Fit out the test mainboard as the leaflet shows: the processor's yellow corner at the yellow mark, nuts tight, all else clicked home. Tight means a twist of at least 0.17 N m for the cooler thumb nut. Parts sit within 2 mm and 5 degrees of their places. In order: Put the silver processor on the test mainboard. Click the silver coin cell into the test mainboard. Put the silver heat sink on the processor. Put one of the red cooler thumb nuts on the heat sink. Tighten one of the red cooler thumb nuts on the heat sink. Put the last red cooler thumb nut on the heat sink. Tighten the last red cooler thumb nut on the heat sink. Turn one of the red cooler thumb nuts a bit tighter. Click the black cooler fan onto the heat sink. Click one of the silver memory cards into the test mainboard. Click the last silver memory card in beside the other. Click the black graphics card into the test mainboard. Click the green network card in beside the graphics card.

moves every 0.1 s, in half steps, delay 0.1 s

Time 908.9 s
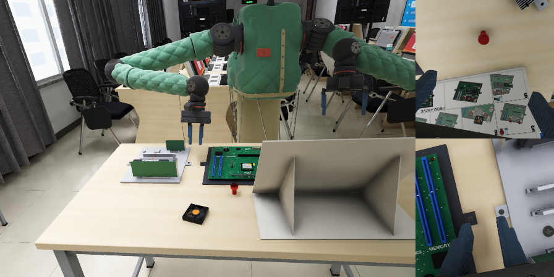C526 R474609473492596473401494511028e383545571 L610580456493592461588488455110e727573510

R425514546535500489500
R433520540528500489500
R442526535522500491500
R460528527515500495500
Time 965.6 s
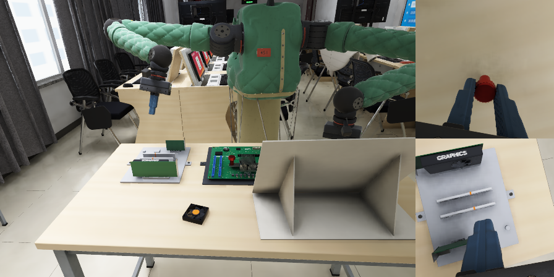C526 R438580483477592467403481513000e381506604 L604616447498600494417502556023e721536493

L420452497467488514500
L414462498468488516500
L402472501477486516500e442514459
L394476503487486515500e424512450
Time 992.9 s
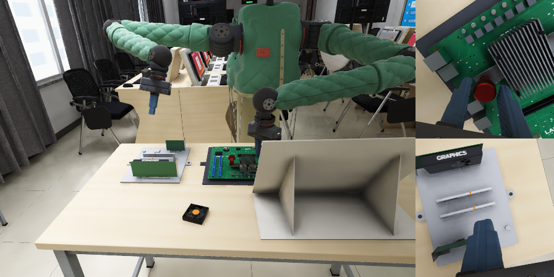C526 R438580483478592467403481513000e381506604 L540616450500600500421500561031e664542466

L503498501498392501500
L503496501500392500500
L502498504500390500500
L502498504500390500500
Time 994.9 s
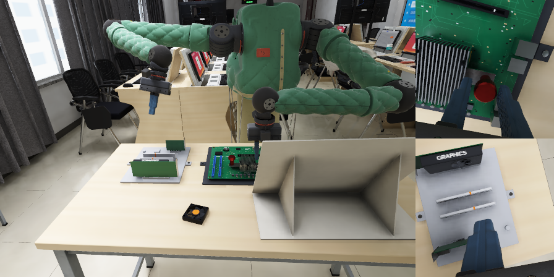C526 R438580483478592467403481513000e381506604 L540616450500600500599500512031e664573474

L502498504500390500500
L501498502500390500500
L502498499499398498500
L501498502500434500500
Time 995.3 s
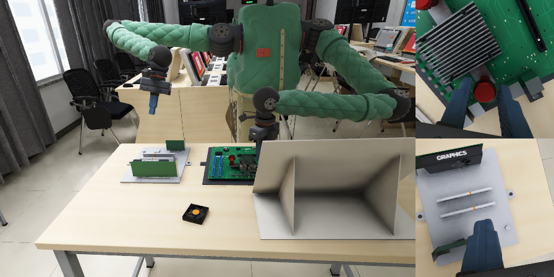C526 R438580483478592467403481513000e381506604 L540616450500600500562500578031e662582477

L501496502500474500500
L502496504500496500500
L502496504500500500469
hold
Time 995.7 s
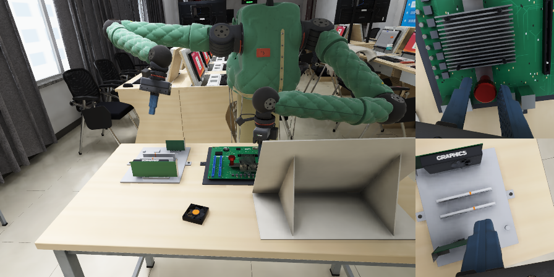C526 R438580483478592467403481513000e381506604 L540616450500600500545500589031e662583478

hold
hold
L503498501500508500500
L503498501500544500500
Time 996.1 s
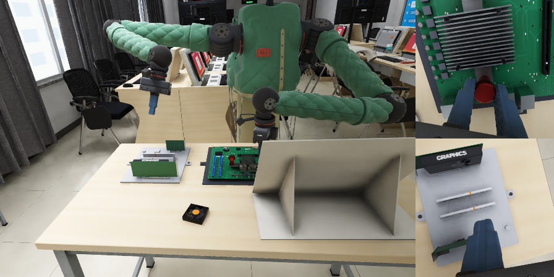C526 R438580483478592467403481513000e381506604 L540616450500600500545500589023e662583478

L503498501500584500500
L503498501500604500500
L503498501500610500500
L503496501500612500500
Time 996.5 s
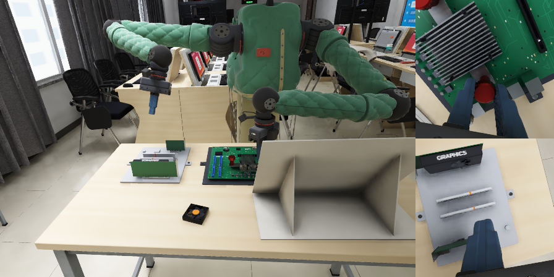C526 R438580483477592467403481513000e381506604 L540616450500600500587500549023e664575475

L503496501500610500500
L503496501498612501500
L503496501498612501500
L500496500498612501500
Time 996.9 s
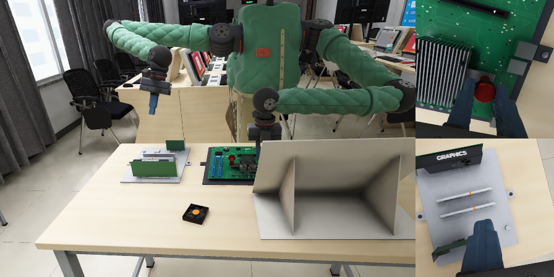C526 R438580483478592467403481513000e381506604 L541616450500600500596500473023e665567472

L500496500498608501500
L500496500498610501500
L500496500498610501500
L501496502500610500500
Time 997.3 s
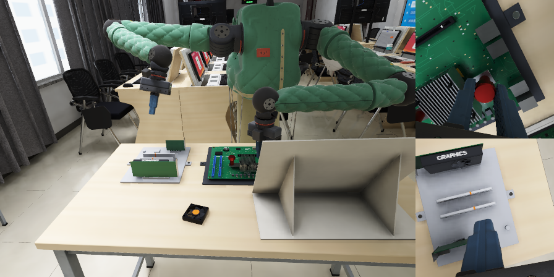C526 R438580483477592467403481513000e381506604 L541616450500600500549500413023e665560470

L501496502500608500500
L501496502500612500500
L501496502500610500500
L501496502501610502500
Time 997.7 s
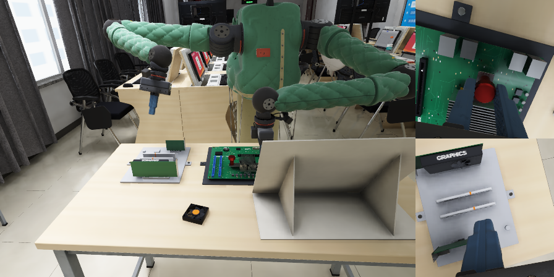C526 R438580483478592467403481513000e381506604 L541616450501600500474500404023e665553468

L501496502501612502500
L501496502500610500500
L501496502500610500500
L501496502500608500500
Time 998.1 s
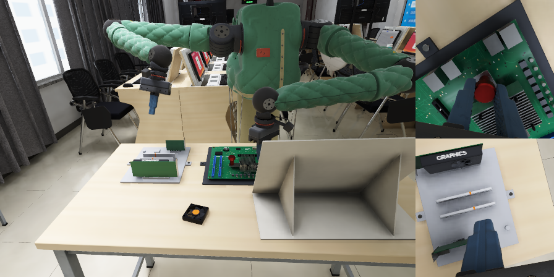C526 R438580483477592467403481513000e381506604 L541616450500600500413500451023e665548467

L501496502500610500500
L501496502500610500500
L502496504500610500500
L502496504500608500500
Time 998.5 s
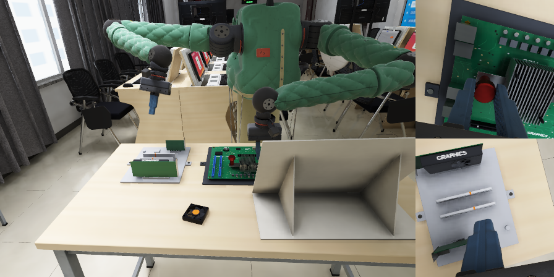C526 R438580483478592467403481513000e381506604 L540616450500600500404500528023e665543466

L502496504500608500500
L502496504500608500500
L502496504500602500500
L501496502500568500500
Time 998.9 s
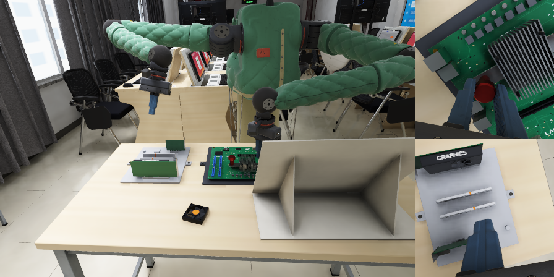C526 R438580483478592467403481513000e381506604 L540616450500600500450500587023e664540465

hold
hold
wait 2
L503496501500500500510
L503496501500500500508
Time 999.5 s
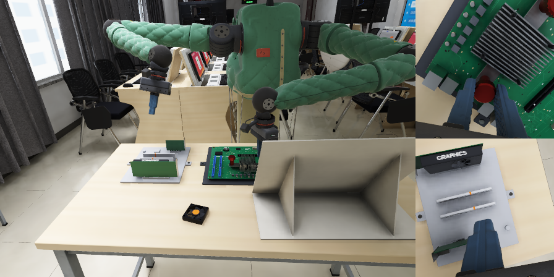C526 R438580483478592467403481513000e381506604 L540616450500600500469500595023e664539465

hold
hold
L502496504500492500500
L502496504500456500500
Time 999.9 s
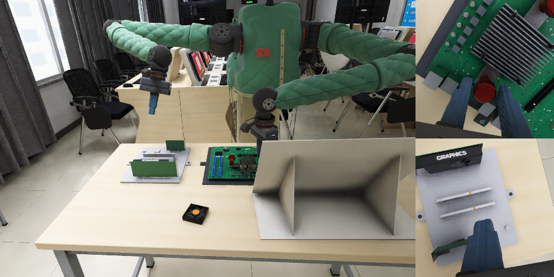C526 R438580483478592467403481513000e381506604 L540616450500600500469500595031e664539465

L502498504500418500500
L503498501500394500500
L503498501500390500500
L501498502500392500500
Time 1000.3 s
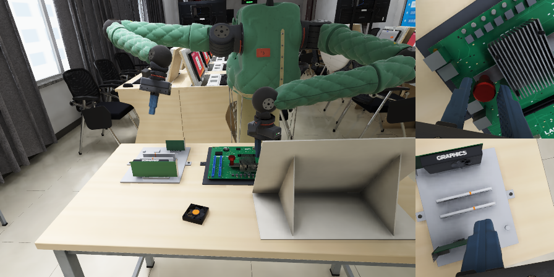C526 R438580483478592467403481513000e381506604 L540616450500600500422500562031e665542466

L501498502500390500500
L501496502498392501500
L504498503498390501500
L502498504500388500500
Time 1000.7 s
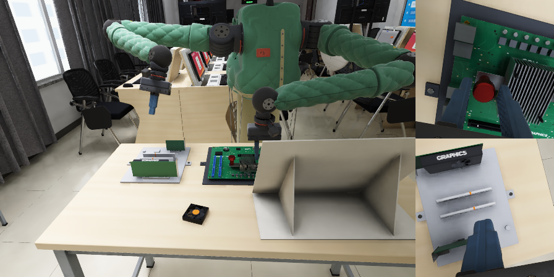C526 R438580483478592467403481513000e381506604 L540616450500600500401500488031e665547467

L501496502500390500500
L501496502500390500500
L503498501500392500500
L501496502498392501500
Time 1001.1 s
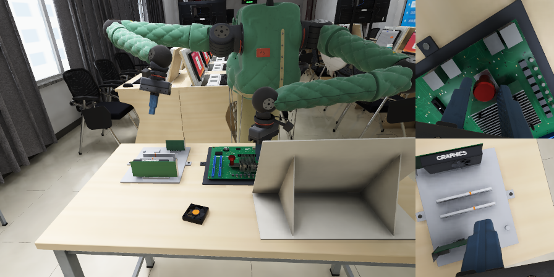C526 R438580483478592467403481513000e381506604 L540616450500600500438501421031e665552468

L502498504498390501500
L502498504500390500500
L503498501500392500500
L501498502500392500500
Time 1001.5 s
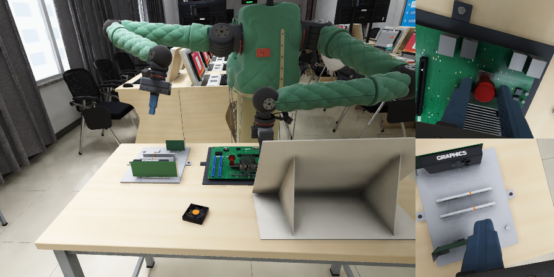C526 R438580483478592467403481513000e381506604 L540616450500600500513500401031e665558469

L501496502500392500500
L501498502500390500500
L501498502499390498500
L502498504499388498500
